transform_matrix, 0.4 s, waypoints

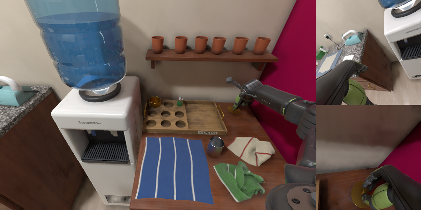R 465 -731 33, 17 6 -98, 31 -95 0, 9, tips 15 34 124, 24 59 125, 6 58 125, -10 40 60, -21 39 54. L 427 282 255, 0 0 -100, -100 0 0, 96, tips 15 12 123, 21 -106 124, 4 -106 125, -13 -107 122, -28 -104 102. Base. Head -28 38. Camera 98 -42 555, 69 -37 -62, -47 -88 0
right matrix: 0.936 0.308 0.171 0.465 0.303 -0.951 0.055 -0.731 0.180 0.000 -0.984 0.033; gripper: 0.009; thumb: 0.015 0.034 0.124; index: 0.024 0.059 0.125; middle: 0.006 0.058 0.125; ring: -0.010 0.040 0.060; little: -0.021 0.039 0.054
left matrix: 0.000 -1.000 -0.002 0.427 -1.000 0.000 0.000 0.282 0.000 0.002 -1.000 0.255; gripper: 0.096; thumb: 0.015 0.012 0.123; index: 0.021 -0.106 0.124; middle: 0.004 -0.106 0.125; ring: -0.013 -0.107 0.122; little: -0.028 -0.104 0.102
base: 0.000 0.000 0.000
head: -0.488 0.665

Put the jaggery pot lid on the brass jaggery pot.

right matrix: 0.936 0.308 0.171 0.463 0.303 -0.951 0.056 -0.730 0.180 0.000 -0.984 0.045; gripper: 0.000; thumb: 0.016 0.046 0.121; index: 0.023 0.053 0.123; middle: 0.006 0.053 0.124; ring: -0.010 0.041 0.057; little: -0.021 0.040 0.052
left matrix: 0.000 -1.000 -0.003 0.427 -1.000 0.000 -0.001 0.282 0.001 0.003 -1.000 0.255
head: -0.488 0.666
